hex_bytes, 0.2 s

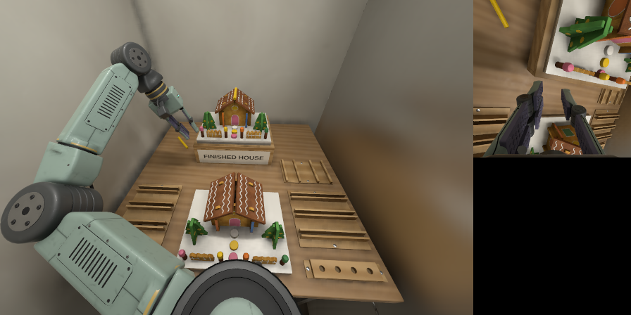R -170 319 487, 39 91 13, 89 -41 20, 28. Base. Head 0 43. Camera 502, 0 68 73, 100 0 0

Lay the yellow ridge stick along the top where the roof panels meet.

800800800800800800C3E89B82D800800800
